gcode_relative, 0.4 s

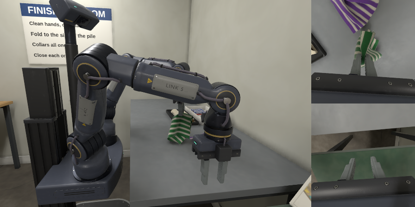R 442 -453 106, 0 0 -100, 100 0 0, 36. L 486 -14 162, 10 15 -98, -56 -81 -18, 9. Base. Camera 228 -818 401, 15 96 -22, 99 -15 1

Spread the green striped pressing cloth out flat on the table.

T2 G91 G1 X-9.4 Y0.0 Z19.2 A-0.8 B0.5 C3.0 S6.7
